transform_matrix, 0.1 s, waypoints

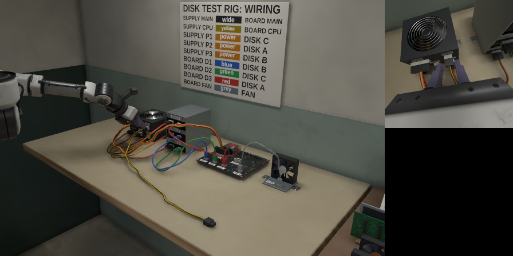R 804 188 81, 70 5 -71, 6 -100 0, 29. Base. Camera 29 -907 549, 66 67 -34, 71 -70 0
matrix: 0.708 0.063 0.703 0.804 0.043 -0.998 0.045 0.188 0.705 -0.001 -0.710 0.081; gripper: 0.029
base: 0.000 0.000 0.000

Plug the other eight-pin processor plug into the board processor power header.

matrix: 0.688 0.221 0.692 0.764 0.159 -0.975 0.154 0.181 0.708 0.004 -0.706 0.138
